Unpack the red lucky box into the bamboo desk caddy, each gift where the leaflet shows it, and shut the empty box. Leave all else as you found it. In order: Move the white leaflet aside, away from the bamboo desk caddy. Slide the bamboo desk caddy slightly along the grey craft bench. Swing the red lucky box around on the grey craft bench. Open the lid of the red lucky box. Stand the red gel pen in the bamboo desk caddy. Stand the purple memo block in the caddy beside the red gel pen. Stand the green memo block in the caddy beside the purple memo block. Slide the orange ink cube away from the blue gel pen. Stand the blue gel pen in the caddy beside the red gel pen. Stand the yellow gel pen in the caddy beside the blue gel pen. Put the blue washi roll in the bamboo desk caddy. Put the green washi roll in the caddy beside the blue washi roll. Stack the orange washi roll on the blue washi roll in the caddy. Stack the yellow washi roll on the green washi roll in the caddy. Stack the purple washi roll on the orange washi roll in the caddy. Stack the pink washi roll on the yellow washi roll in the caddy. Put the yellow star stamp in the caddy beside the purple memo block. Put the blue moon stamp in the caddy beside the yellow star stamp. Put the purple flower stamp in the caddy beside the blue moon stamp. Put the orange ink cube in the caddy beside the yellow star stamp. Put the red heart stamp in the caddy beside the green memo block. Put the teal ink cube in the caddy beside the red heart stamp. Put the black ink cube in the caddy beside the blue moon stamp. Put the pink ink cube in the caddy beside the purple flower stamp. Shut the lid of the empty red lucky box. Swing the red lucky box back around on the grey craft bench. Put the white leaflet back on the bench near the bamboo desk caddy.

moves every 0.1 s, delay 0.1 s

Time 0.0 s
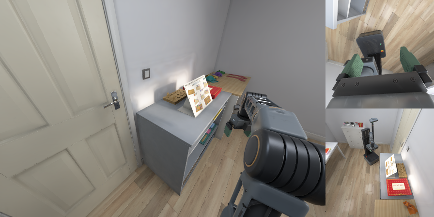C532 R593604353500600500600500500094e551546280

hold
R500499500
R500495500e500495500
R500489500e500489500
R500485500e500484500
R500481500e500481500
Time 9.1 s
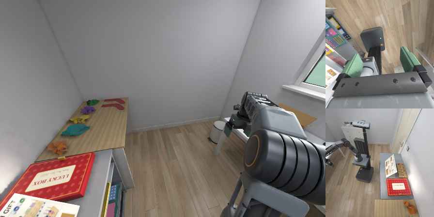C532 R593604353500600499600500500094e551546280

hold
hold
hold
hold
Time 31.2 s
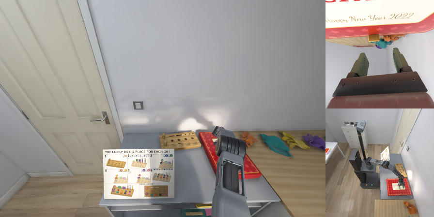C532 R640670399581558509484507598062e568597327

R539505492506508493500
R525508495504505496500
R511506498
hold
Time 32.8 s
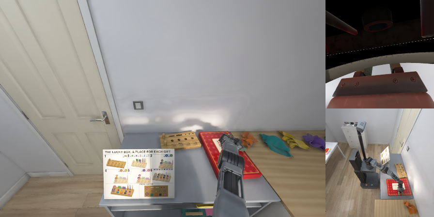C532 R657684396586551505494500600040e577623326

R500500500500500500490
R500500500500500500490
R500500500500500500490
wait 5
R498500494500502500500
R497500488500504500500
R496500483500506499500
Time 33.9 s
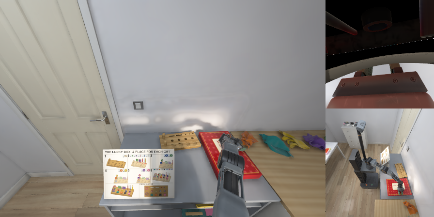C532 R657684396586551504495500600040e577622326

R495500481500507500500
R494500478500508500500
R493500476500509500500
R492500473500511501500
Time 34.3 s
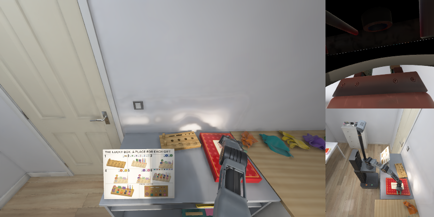C532 R655683387587550496504500600040e577612326

R491500470500512501500
R490500467500513501500
R489500465500514501500
R489501465500515501500
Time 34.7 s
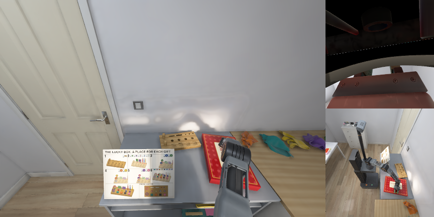C532 R651683374585550482520500598039e577604325

R488501465500515501500
R487501465500515501500
R486501465500516501500
R486501465500517501500
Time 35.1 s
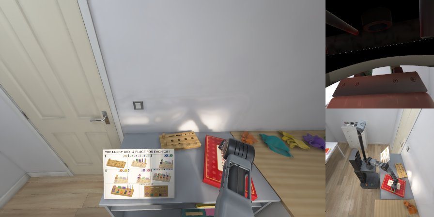C532 R646683361581549468537500593039e576600324

R485501465500517501500
R484501466500517501500
R484501467500517501500
R483501469500518501500
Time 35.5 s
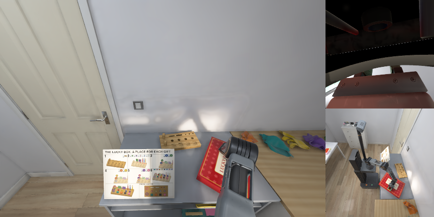C532 R640683346571549450557500582039e576595322

R482501470500518501500
R482501473500517501500
R482501474500517501500
R481501476501517501500
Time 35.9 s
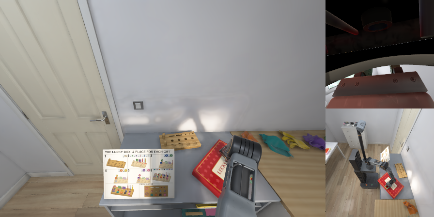C532 R633683333557549435575500566039e577592320

R481501478501517501500
R481501481501517501500
R481501482501517501500
R481501484501517501500
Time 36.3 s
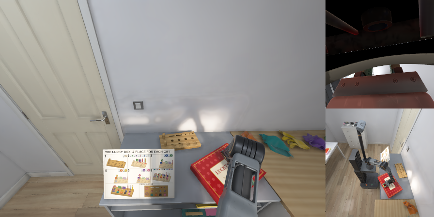C532 R625683324540550423589500546040e578590319

R481501486501517501500
R481501488501517500500
R480501490501517500500
R480501492501517500500
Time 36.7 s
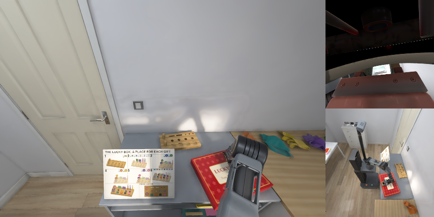C532 R616683317520550416597500523040e579590318

R481501494501517500500
R481502496501517500500
R481502497501517500500
R481502499501518500500
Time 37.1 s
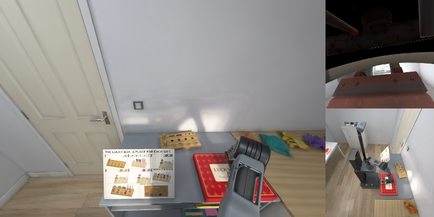C532 R608683315499550413600500499040e580589317

R482502501501518500500
R483502503501517500500
R484502503501516500500
R486502504501514500500
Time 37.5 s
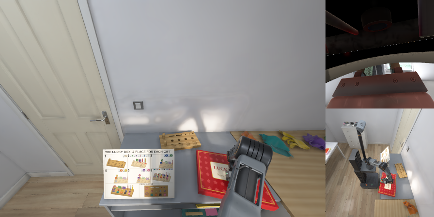C532 R600683315480550416597500477039e581590316

R488502505501513500500
R490502505501512500500
R491502505501510500500
R493502505501509500500
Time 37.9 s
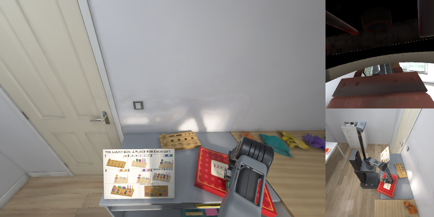C532 R595683316466550420592500461039e582590316

R494502504501508500500
R496502502
hold
hold
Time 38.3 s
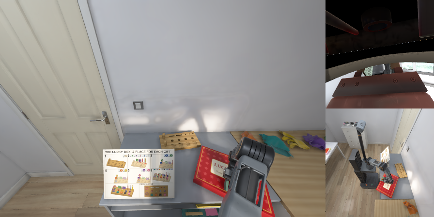C532 R592683318460550423589500453040e582590316

hold
R500502501500502500516
hold
hold
hold
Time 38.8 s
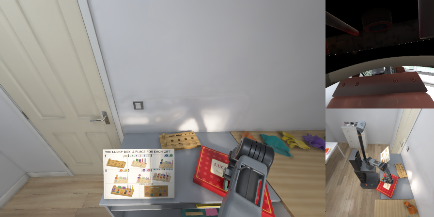C532 R592684318459550424588500452054e583590315

R501500500501501500500
R500500500
R500499500502500499500
R500499500506500497500
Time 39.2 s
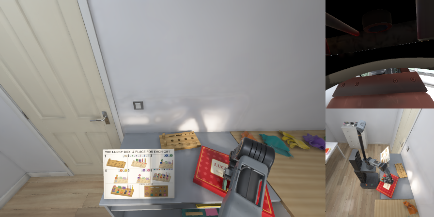C532 R592684318458551425588500452056e583590315

R501500501511500494500
R502500502516499491500
R502500504520499490500
R502499504522499489500
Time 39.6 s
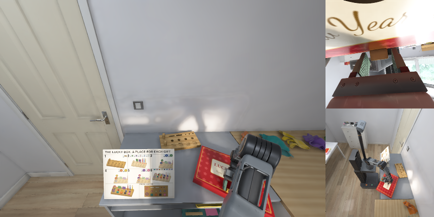C532 R593684318465568435588500453056e581583312

R503499504522499488500
R503500505523499487500
R503500505523500488500
R503500505523500488500
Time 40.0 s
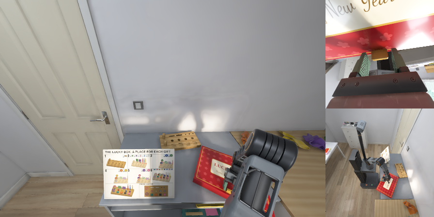C532 R594684321481592466589501454056e575566302

R503501505522499488500
R502501504519499489500
R502501503516499492500
R501500502512500494500
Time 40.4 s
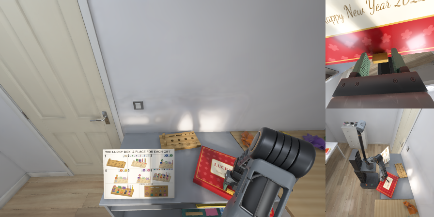C532 R595684322495599491589500455056e572560296

R501500501507500496500
hold
hold
hold
R500503500
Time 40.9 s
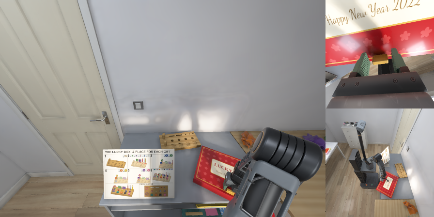C532 R595684322500600500589500455056e570558294

R500506500500500500497
R500505500
hold
R499500500
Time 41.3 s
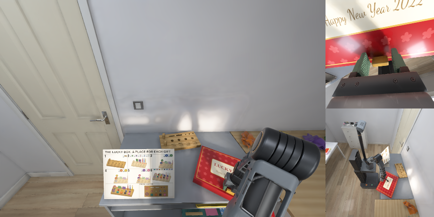C532 R595686322500600500589500455052e571559295

R499500500500500500497
R500500500
R500500500500500500497
hold
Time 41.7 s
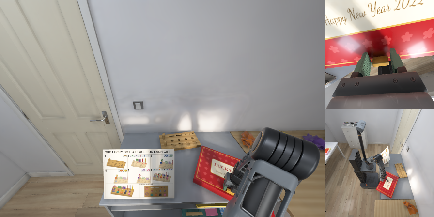C532 R595686322500600500589500455050e571559295

R500500500500500500497
hold
R500500500500500500497
hold
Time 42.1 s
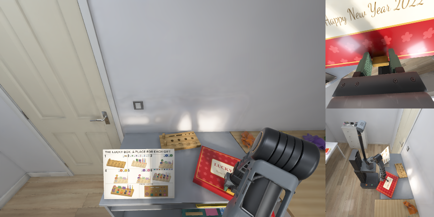C532 R595686322500600500589500455041e571559295

R500500500500500500497
hold
hold
hold
R501491501501500500500
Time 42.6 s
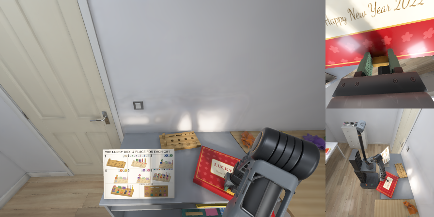C532 R595686322500600500589500455040e571559295

R502482502502500499500
R503472504503500499500
R503465507503500498500
R506458511504500498500
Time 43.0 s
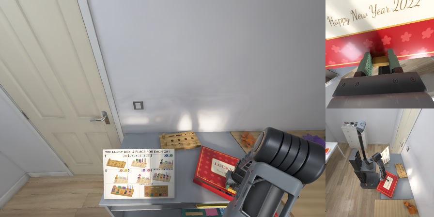C532 R596679323500600502589501455040e568555291

R508454515505499498500
R510454518505500497500
R511455521505500497500
R513457525505500498500
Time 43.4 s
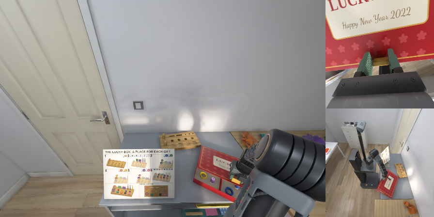C532 R599660329504600508589500455040e559548281

R514459528505500498500
R516462531505500497500
R517464533505500497500
R518467535505500497500
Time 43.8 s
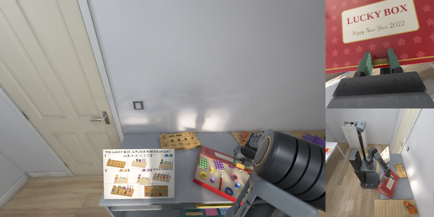C532 R604643340507599514589500455040e556547278

R519470537505500497500
R521474540506500497500
R521477541506500497500
R522481543505500497500
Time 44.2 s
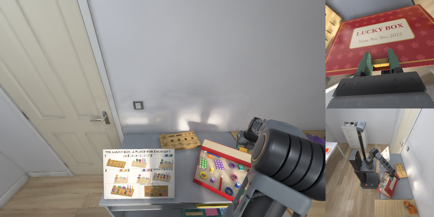C532 R613628358511597522589500455040e560550285

R523485544505500497500
R523489545505500497500
R523493544505500497500
R521497540505500498500
